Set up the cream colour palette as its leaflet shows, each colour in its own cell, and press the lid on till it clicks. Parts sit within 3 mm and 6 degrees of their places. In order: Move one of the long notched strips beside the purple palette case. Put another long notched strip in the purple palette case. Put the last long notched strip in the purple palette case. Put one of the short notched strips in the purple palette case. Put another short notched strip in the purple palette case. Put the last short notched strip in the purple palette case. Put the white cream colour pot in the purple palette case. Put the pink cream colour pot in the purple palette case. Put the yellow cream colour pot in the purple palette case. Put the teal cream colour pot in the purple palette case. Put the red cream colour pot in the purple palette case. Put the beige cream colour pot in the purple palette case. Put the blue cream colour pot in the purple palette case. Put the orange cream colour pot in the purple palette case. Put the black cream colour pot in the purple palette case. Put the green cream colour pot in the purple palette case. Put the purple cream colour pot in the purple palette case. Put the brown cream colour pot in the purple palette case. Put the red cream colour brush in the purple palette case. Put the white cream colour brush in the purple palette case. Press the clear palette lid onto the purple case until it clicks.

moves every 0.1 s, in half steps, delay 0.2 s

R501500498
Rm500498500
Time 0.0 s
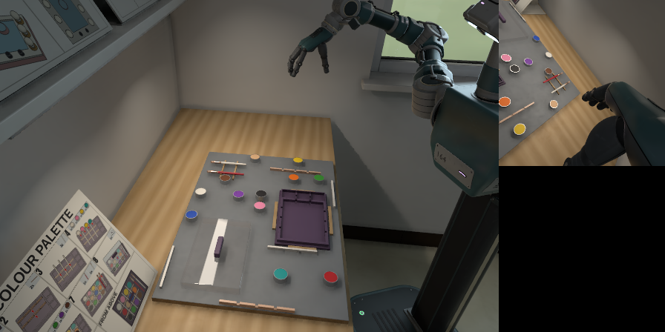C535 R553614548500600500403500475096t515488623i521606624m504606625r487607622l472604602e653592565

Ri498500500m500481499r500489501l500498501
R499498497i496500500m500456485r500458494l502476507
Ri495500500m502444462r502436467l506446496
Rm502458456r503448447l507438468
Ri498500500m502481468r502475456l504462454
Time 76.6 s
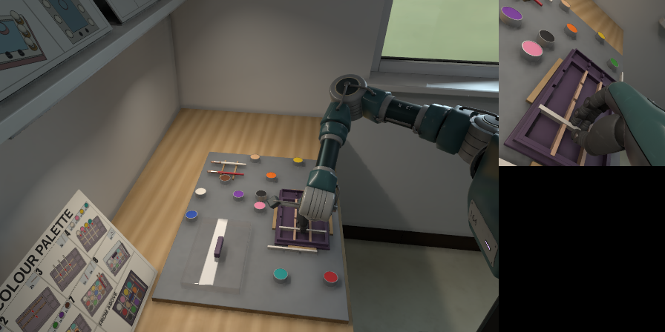C535 R543691444501600507513493599001t515538624i524554625m506554625r490543556l478542551e571606479

hold
R504500497
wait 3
Rt501508497i499496498m500496498
Rt499500500i500499500m500499500
R501498498t500499500i500501500m500501500
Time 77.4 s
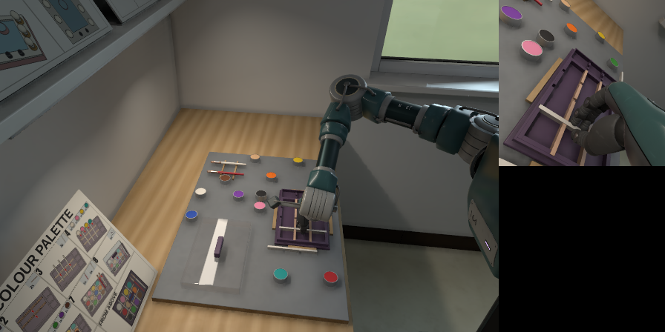C535 R543691444501600507513493599001t515538624i524554625m506554626r490543556l478542551e571606479

Rt500499500i500502500m500502500
Rt500499500i500503500m500503500
Rt500498500i500503500m500503500
Rt500495500i500505500m500506500r500498504l500498503
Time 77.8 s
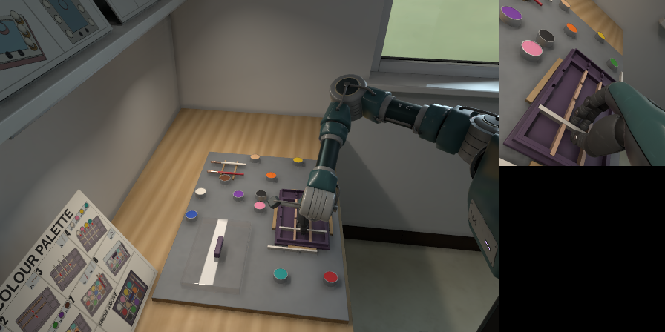C535 R543691444501600507513493599006t515536625i524556625m506556626r490543556l478542551e571606479

Rt500496500r500499504l500499503
Rt500498500r500498507l501498506
Rm500501500l500500504
Rr500500504l500500503
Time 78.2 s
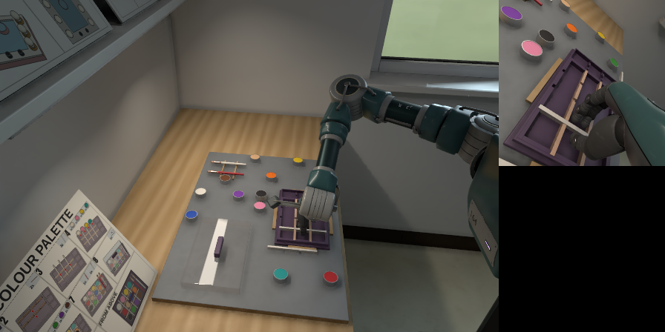C535 R543691444501600507513493599015t515532625i524561625m506562626r490541560l478541554e571606479

Rr500500502l500500502
Rr500500502
R502498496
R502496496r500500502l501500501
hold
R503494499l500499501
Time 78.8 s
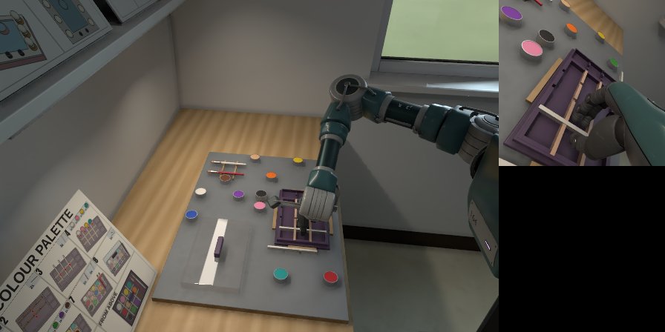C535 R543691444501600507513493599015t515532625i524561625m506562626r490541565l478540558e571606479

R503488499l500499501
R503476499
R501466498
R501464498
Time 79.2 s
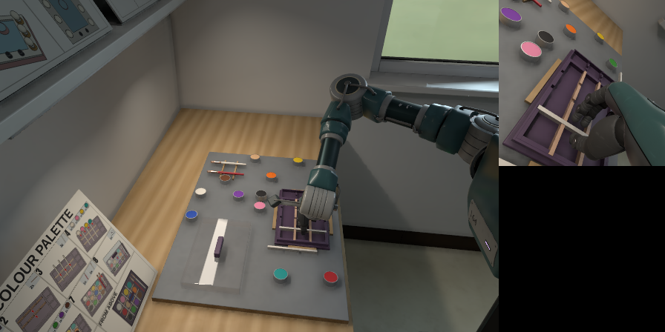C535 R543689444501600507513493599015t515532625i524561625m506562626r490541566l478539559e571605480

R501472498
R501484498
R501492498
hold
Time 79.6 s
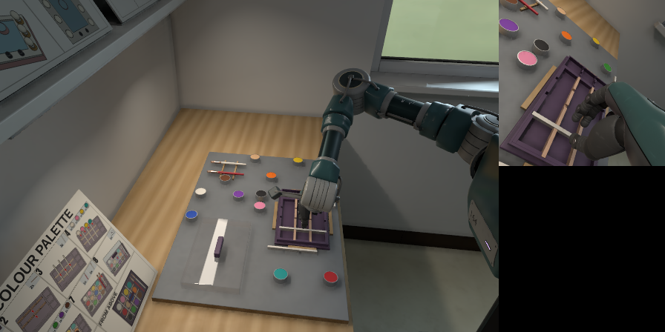C535 R543683444501600506514494599015t515532625i524561625m506562626r490541566l478539560e572602481

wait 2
Rt500499500i499503501m500499499
Rt500490502i499514503m499493494
Rt500474502i499529502m499481476
Rt500463499i493537498m500482461
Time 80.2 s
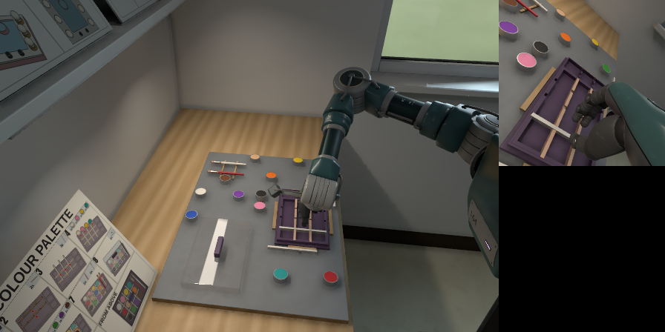C535 R543682444501600506514493599016t515531625i524563626m506561625r490541566l478539560e572601481

Rt500466497i493530496m501491463
Ri494517496m501500474
Ri497506498m500501487
hold
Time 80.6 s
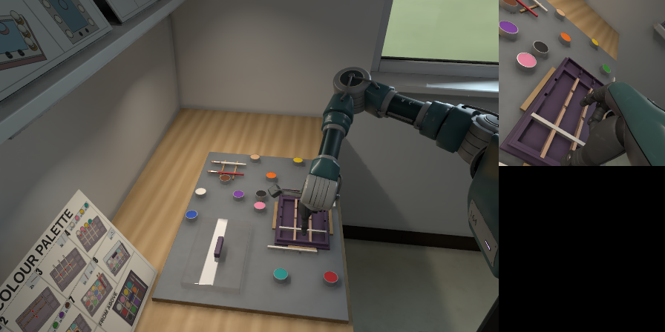C535 R543682444501600507514493599065t515493625i517603625m506543584r490541566l478539560e572601481

hold
R501498498t500509501i499495501e500492500
R501494498t500515501i499489501e497484494
R498490495t500515499i499489501e497480496
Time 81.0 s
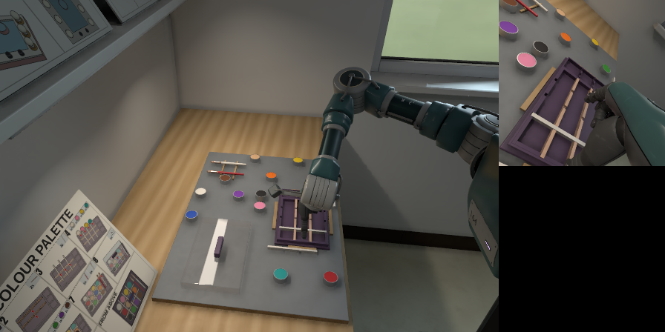C535 R543682444501600506514493599071t515488623i516605624m506543575r490541566l478539560e572601480

R497488494498502499500t500511494i500488497e497480494
R491486491499502497500t500511486i500487488
R484486487497502496500t501510485i501486483
R477488483498502495500t501509488i501489486
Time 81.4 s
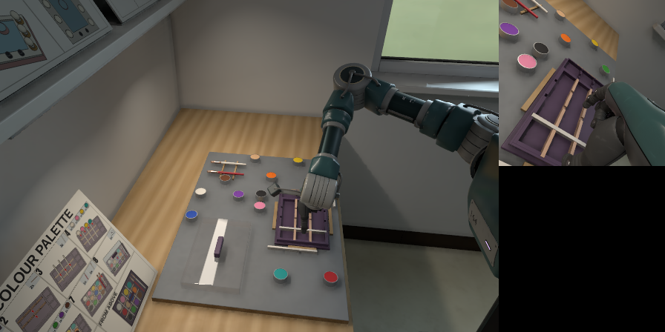C535 R542680443501600506514494599045t515507621i515589624m506543575r490541566l478539560e571597479

R472490481498504495500t502511494i502490493
R469494477498504495500t501510498i501490499
R466498475497504494500t501512499i501489500
R463500476497504494500i501495500
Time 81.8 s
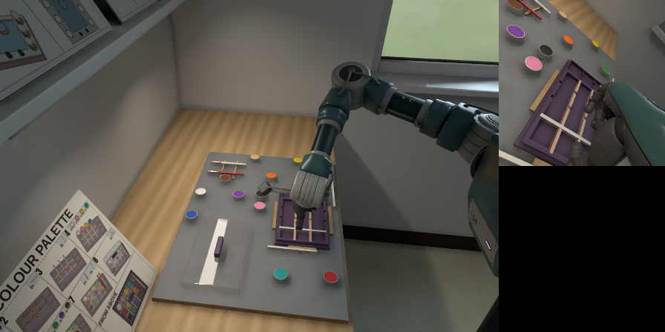C535 R537678440505600504516495599024t517520607i516573608m506543575r490541566l478539560e568597475

R464504474496504495500i501495500
R464508474497502496500t501503500i501496500
R466512475498502495500t499494500i500497499m500500499
R469516477498502495500t500499499i501494498m500500498r500500498l500500498
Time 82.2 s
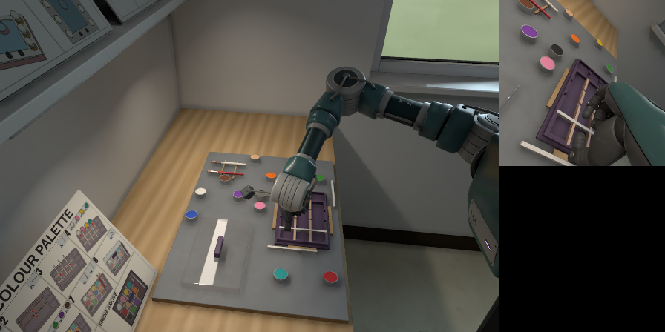C535 R529679435510600501519497598010t517530606i518565608m506543574r490541566l478539560e563599468

R472520481497504496500t500501500i500499500m500501500r500499500l501500500
R477522483497502496500t500502499i500498499
R482522486496502498500t500506498i500496498m500500498r500500498l500500499
R488524489496502498500t501500500i499500500m500500501r500501500l500500501
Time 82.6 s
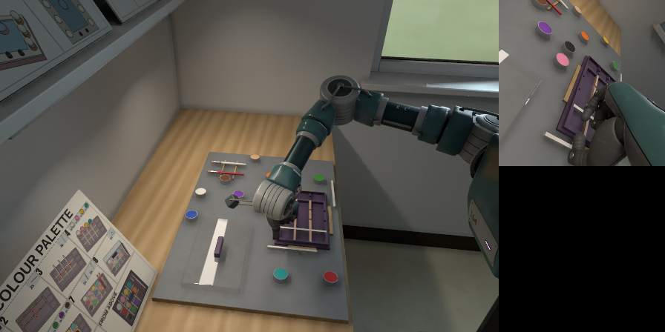C535 R523683431514599500521497598008t517529606i518561607m506544573r490540566l479539559e559602462

R492522494t500503500i500498500m501500500r500500499l500500499
R497518494t500499502i499503502m500500502r500500502l500500501
R500516496500500500500t500500501r500500501
R501510498
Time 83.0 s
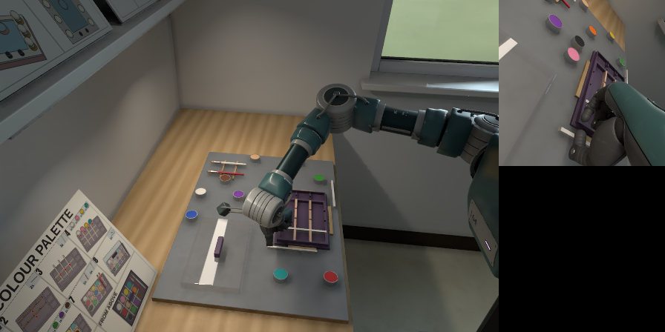C535 R520687429515599498522499598005t518532606i518560607m506543573r490540565l479539559e558606459

R500506500i500501500
R501502498
hold
hold
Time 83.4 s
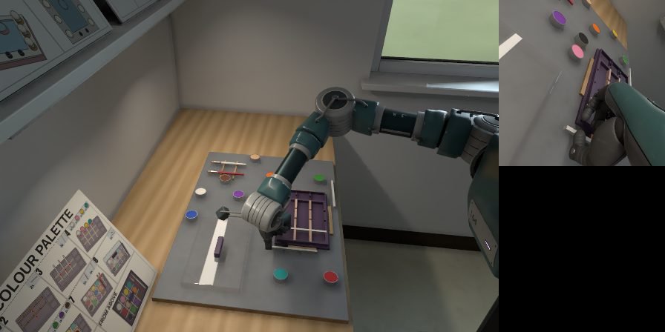C535 R520690429515599498522499598006t518532607i518562608m506543574r490540566l478539559e558607459

R503508499
R503518499
R503528499
R503530499500498500500t500503500i500497500
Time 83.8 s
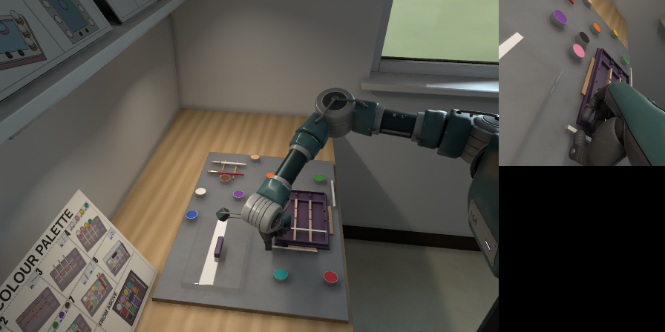C535 R520692429515599498522499598006t518532607i518562608m506543574r490540566l478539559e558608459

R503524499t500505500i501495500
R503516499
R501508498i501495500
Ri500495500
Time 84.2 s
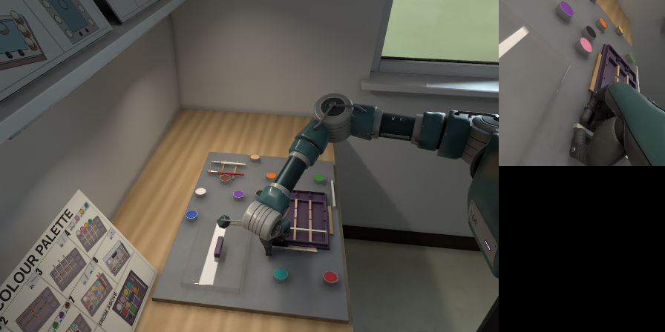C535 R520697430516599498521499598000t518535607i519558608m506543574r490540566l478539559e557611458

Rt500501500i500495500
R502500496t500498500i500499500
Rt501505496i502493496m500500499r500500499l500500499
Rt502514490i503487490m500500497r500500497l501500497
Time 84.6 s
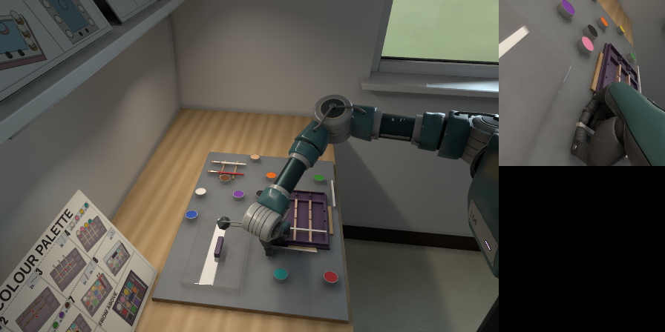C535 R520697430515599498521499598000t518536607i519555609m506543574r490540566l478539559e557611458

Rt503520487i504482487
Rt502518488i503483487m500500497r500500497
Rt503520488i504481487m500500497r500500497l501501497
R503498499t503520487i504481486m500500497
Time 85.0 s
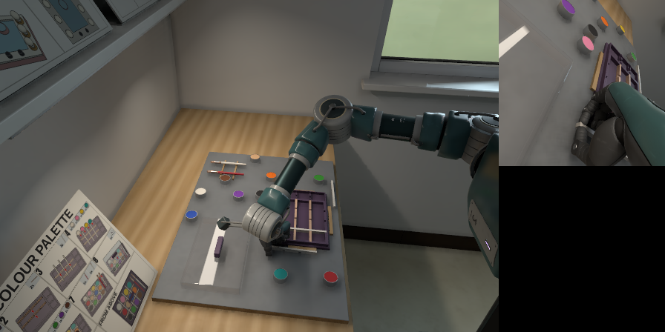C535 R520697429515599498521499598000t517537606i519554608m506543571r490540563l479539557e557611458

Rm500500497r500500497
Rm500500497r500500497l500500498
hold
Rm500500497r499501497l500500498
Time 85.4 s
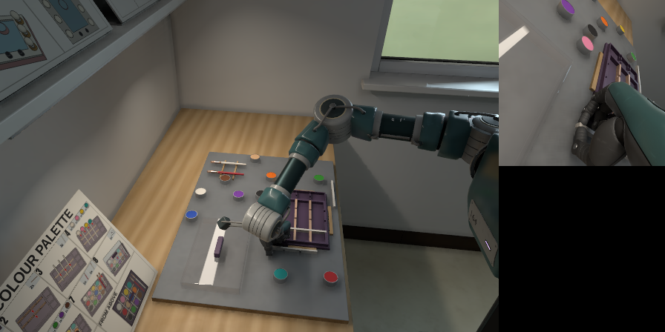C535 R520697429515599498521499598000t517537606i519553608m506544567r491540560l479540554e557611458

hold
R502496496
R501494494m500501498r500501499l500501499
R498494486
R499496477
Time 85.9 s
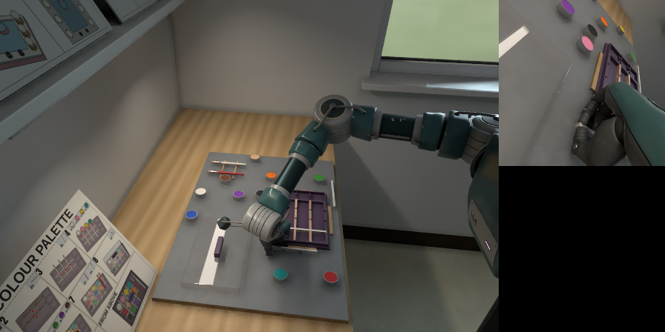C535 R520697429515599498521499598000t517537606i519553608m506544564r490541557l479540552e557611458

R499498468m500501499r500501499l500501499
R498498465
R498500465
R499500472
